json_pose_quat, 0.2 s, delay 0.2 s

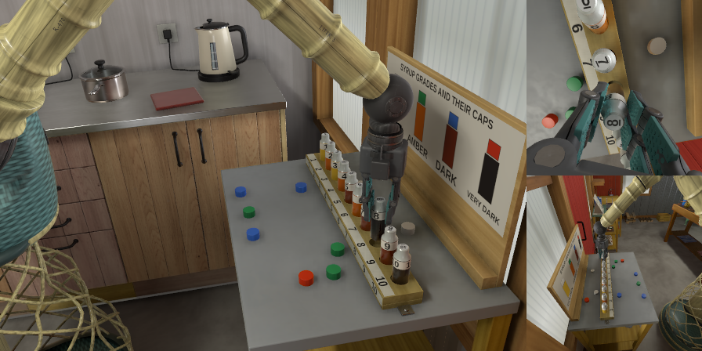R 707 -628 974, -1 1 -100, 60 -80 -1, 28. Base. Camera 126 -1179 1497, 44 76 -49, 84 -53 -7
{"arm": {"position": [0.707, -0.628, 0.974], "rotation": [0.003, -0.949, -0.315, 0.002], "gripper": 0.028}, "base": [0.000, 0.000, 0.000]}

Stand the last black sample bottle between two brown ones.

{"arm": {"position": [0.706, -0.628, 0.952], "gripper": 0.019}}
